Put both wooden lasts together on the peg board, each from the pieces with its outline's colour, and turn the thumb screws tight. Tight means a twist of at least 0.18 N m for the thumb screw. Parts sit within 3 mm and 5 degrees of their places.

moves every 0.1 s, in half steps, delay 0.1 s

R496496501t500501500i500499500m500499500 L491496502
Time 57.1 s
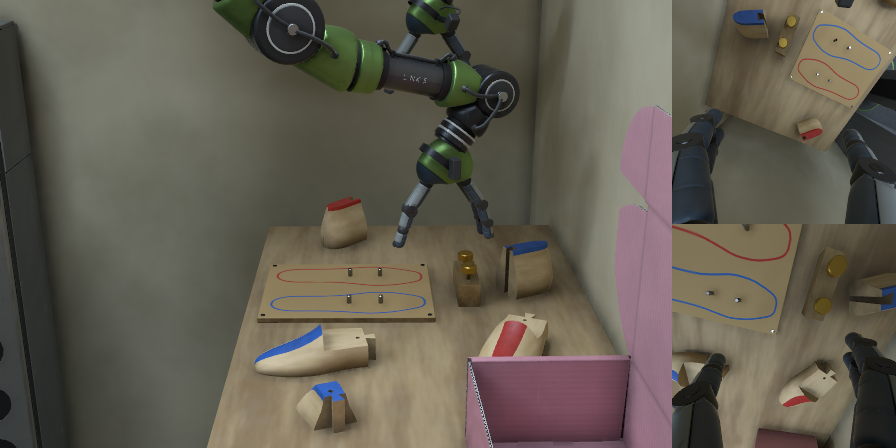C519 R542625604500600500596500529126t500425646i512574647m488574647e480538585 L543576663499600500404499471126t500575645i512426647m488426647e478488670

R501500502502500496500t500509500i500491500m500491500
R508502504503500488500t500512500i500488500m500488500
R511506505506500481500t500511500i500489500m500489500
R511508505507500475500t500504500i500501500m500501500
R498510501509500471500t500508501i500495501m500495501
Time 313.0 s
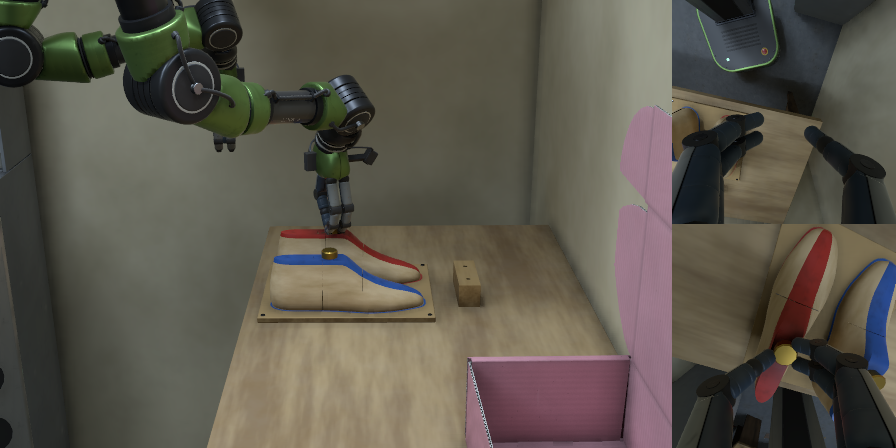C519 R498633642500600499533499405016t500483645i512517647m488515646e444555568 L449605682500600499491501600044t500531646i512470646m488470647e366557649

R500498497500590497500
R502498499500586497500
R500498500500562497500
hold
hold
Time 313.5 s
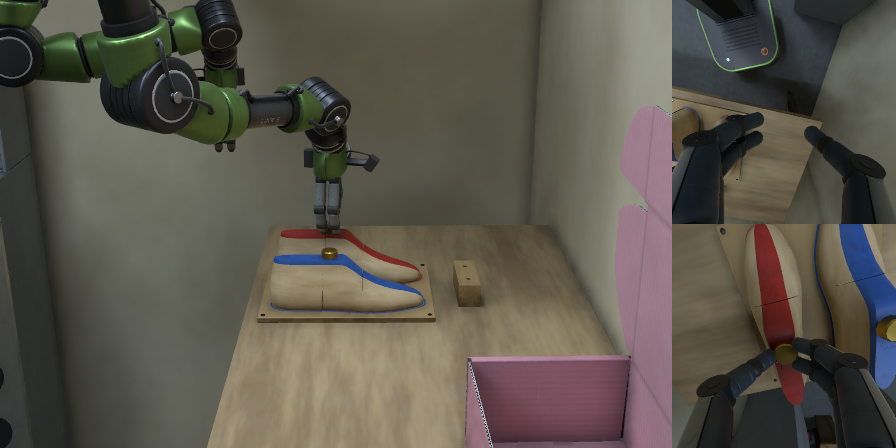C519 R499633642500600499477499403016t500483645i512517647m488515646e438557563 L449605682500600499491501600044t500531646i512470646m488470647e366557649

R499498498502504499500t500522490
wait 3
Rt500512496i500490496m500492497
Rt500501500i500499500m500499500
Rt500499500i500501500m500501500
Rt500497500i500502500m500502500
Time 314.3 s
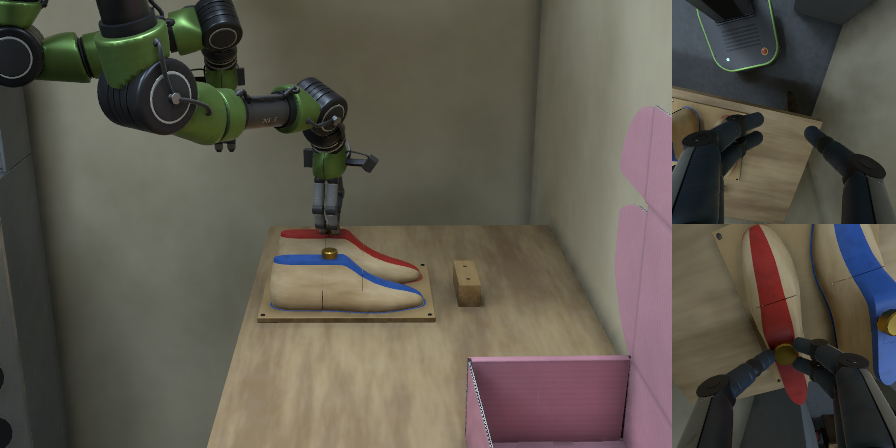C519 R498633642500600500474500403019t500481646i512518647m488516646e437557562 L449605682500600499491501600044t500531646i512470646m488470647e366557649

Rt500497500i500504500m500504500
Rt500493500i500508500m500508500
Rt500493500m500510500
Rt500495500m500507501
hold
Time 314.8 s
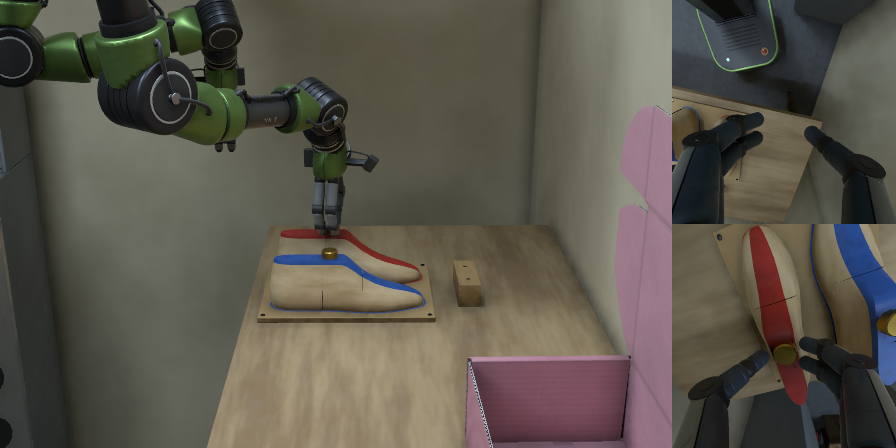C519 R499633642501600500474500403035t500474646i512526647m488525646e437557562 L449605681500600499491501600044t500531646i512470646m488470647e366557649

hold
R498496497
R498490497m500499500
R498488497500478500500
R499488498498438501500
R500488500498398501500
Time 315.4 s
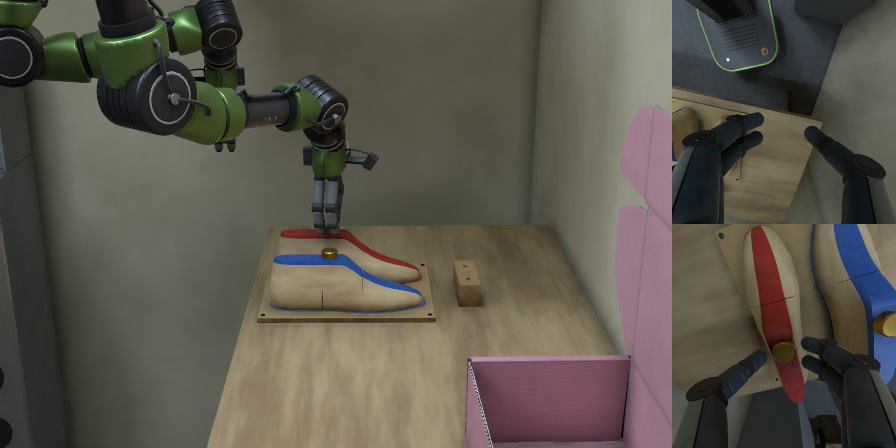C519 R498632642500600499485499401037t500473646i512527647m488526647e437557563 L449604681500600499491501600044t500531646i512470646m488470647e366557649

R500492500500372500500
R500494503503360500500
R498496501503356500500
R498496501501354502500
R497496500500354503500
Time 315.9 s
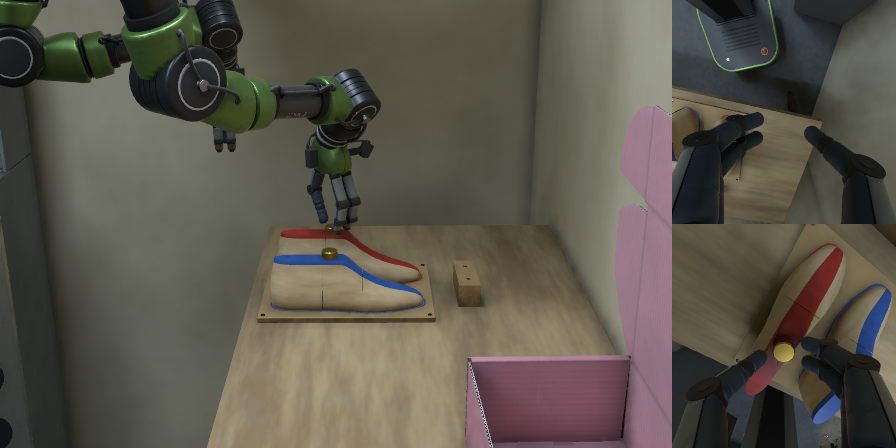C519 R498631642503600500572498431037t500473646i512527647m488526647e449553572 L449605682500600499491501600044t500531646i512470646m488470647e366557649

R497496500500354503500
R497496500498354504500
R497498500497352502500
R497496500497352502500
R498496497498354501500
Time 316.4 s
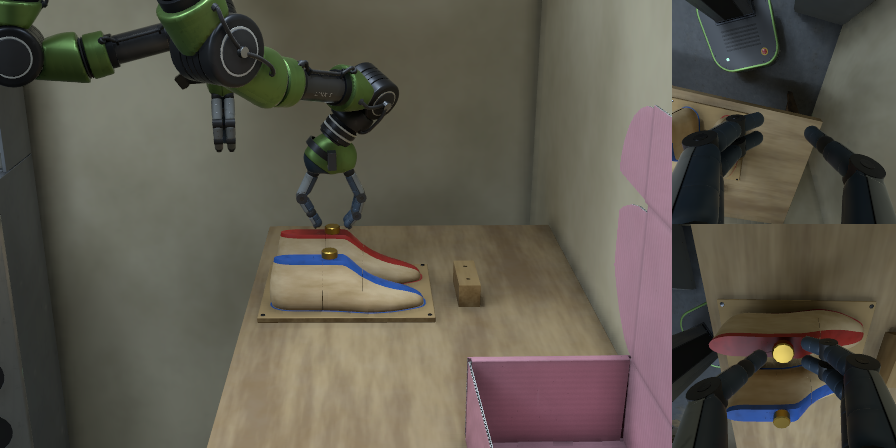C519 R498631642501600502596498527037t500473646i512527647m488526647e460544586 L449605682500600499491501600044t500531646i512470646m488470647e366557649

R498496497498354501500
R496498495497354500500
R498498497497352500500
R498498497497352500500
R498502497497354500500
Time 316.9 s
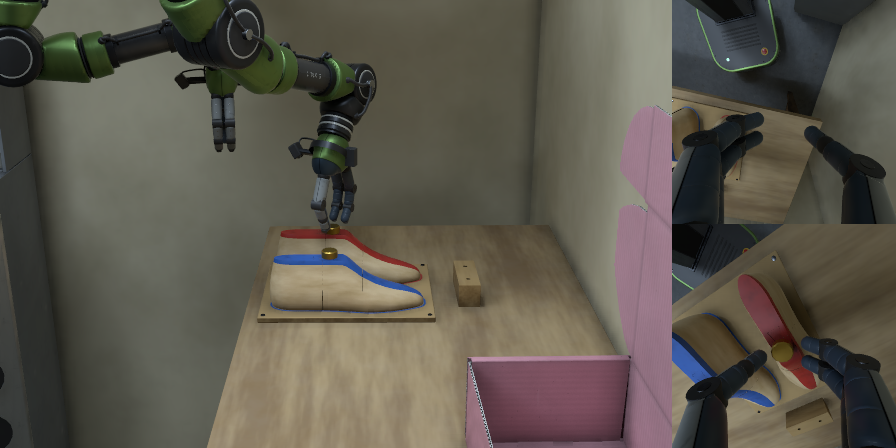C519 R498631642499600502536498593037t500473646i512527647m488526647e458542593 L449605682500600499491501600044t500531646i512470646m488470647e366557649

R498506497498370497500
R498510497498412497500
R498512497
hold
hold
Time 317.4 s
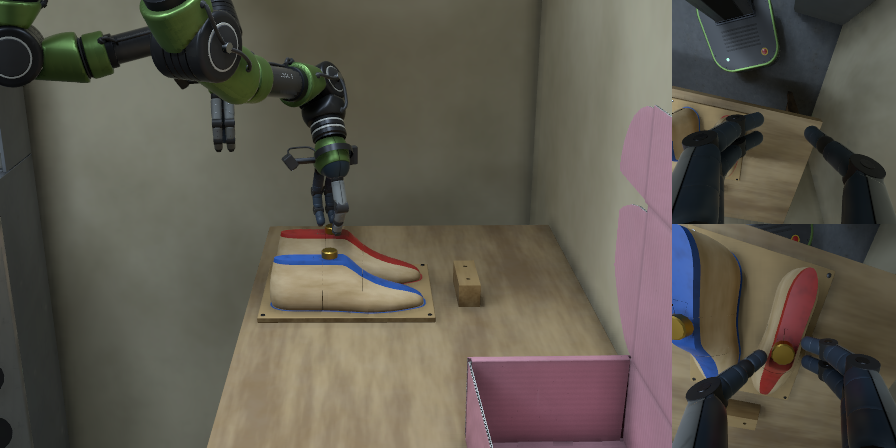C519 R498633641499600500469499595037t500473646i512527647m488526647e451546590 L449604682500600499491501600044t500531646i512470646m488470647e366557649

hold
hold
hold
Rt500507500i500492500m500492500
Rt500512500i500487500m500487500
R500498497t500509500i500491500m500491500
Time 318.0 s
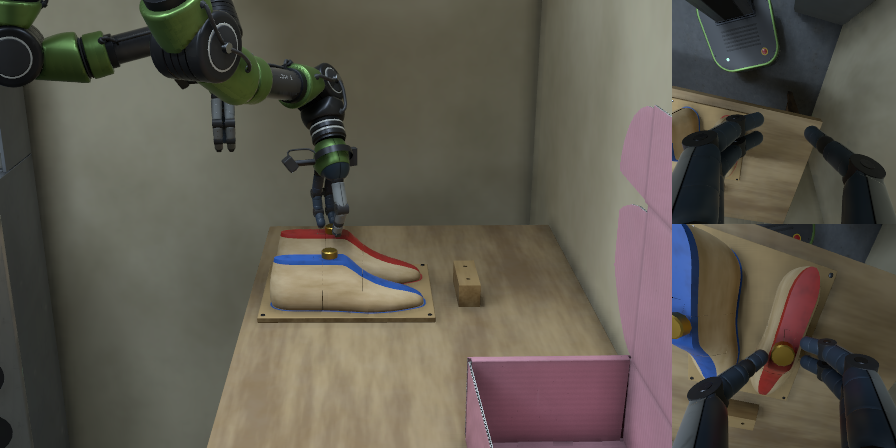C519 R498633641499600500468500595026t500478646i512521647m488521647e450546590 L449604682500600499491501600044t500531646i512470646m488470647e366557649

R500498497500504500500t500506498i500495498m500496498
R499498498500526500500t500512494i500493496m500492496
R500498500500552500500t500519491i500487494m500486494
R500496500500572500500t500520490i500486493m500485493
R500496500500582500500i500485493m500484493
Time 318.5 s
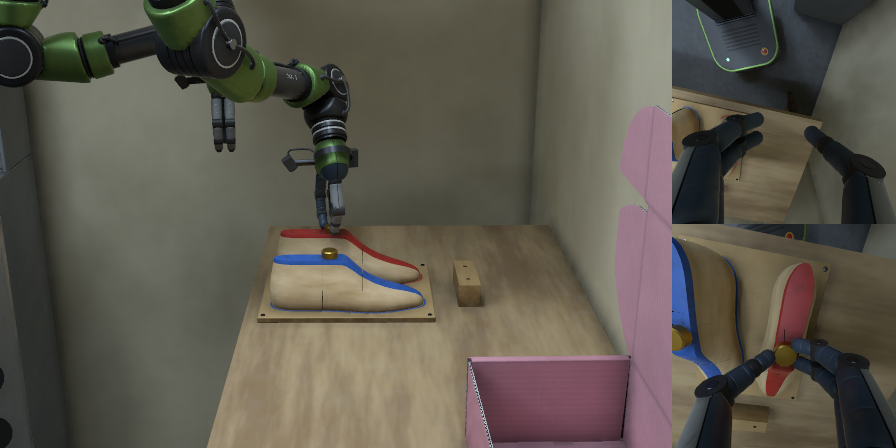C519 R498633641499600500484500599017t500482644i512517646m488517646e452545591 L449605682500600499491501600044t500531646i512470646m488470647e366557649

R499496498500584500500t500522490i500483493m500482493
R499496498500586500500i500483494
R499496498500586500500
R499496498500584500500
R499498498500488500500
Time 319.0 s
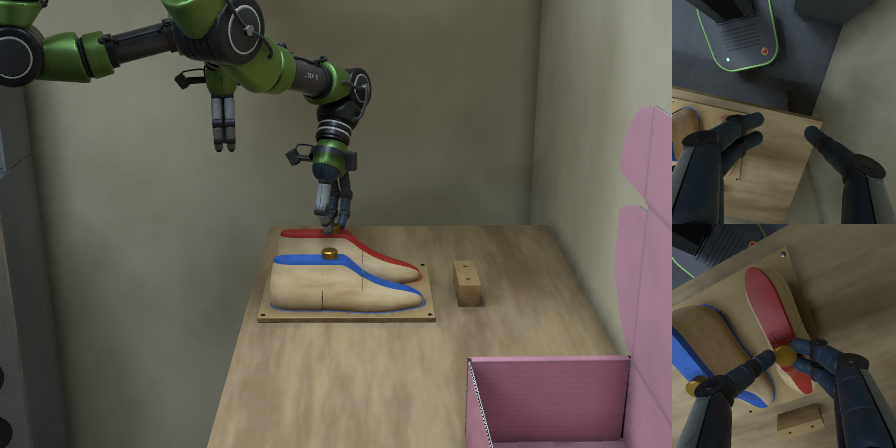C519 R497633642500600501547499588017t500483644i512516646m488517646e459540595 L449605682500600499491501600044t500531646i512470646m488470647e366557649

R499498498500462500500
hold
hold
hold
R499498498500508500500
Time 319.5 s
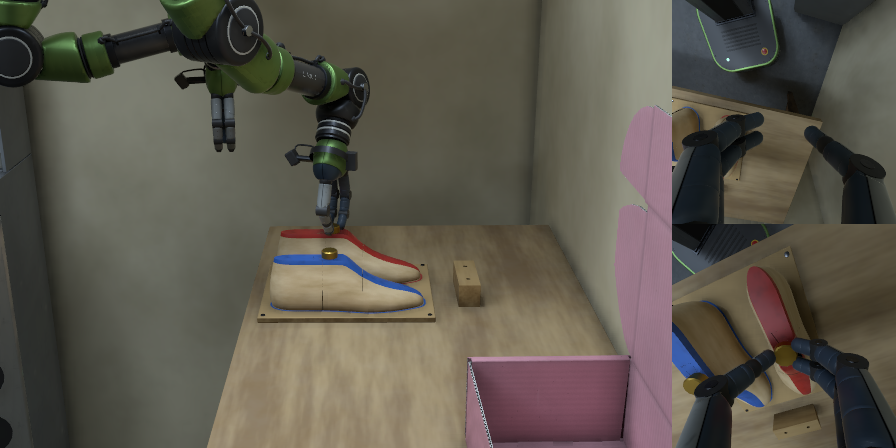C519 R498633641500600501532499595017t500482644i512516646m488516646e458541595 L449605682500600499491501600044t500531646i512470646m488470647e366557649

R498498497500518500500
R499498496500526500500
R499498496500528500500
R499498496500528500500
R499498496500530500500
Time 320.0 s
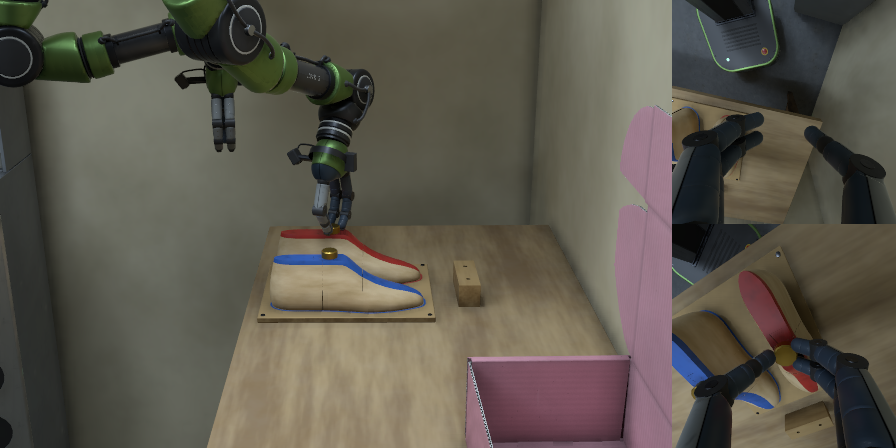C519 R497633641500600501545499589017t500483644i512516646m488516646e459541594 L449605682500600499491501600044t500531646i512470646m488470647e366557649

R499498496500530500500
R499498496500532500500
R499498496500532500500
R499498496500530500500
R499498496500522500500
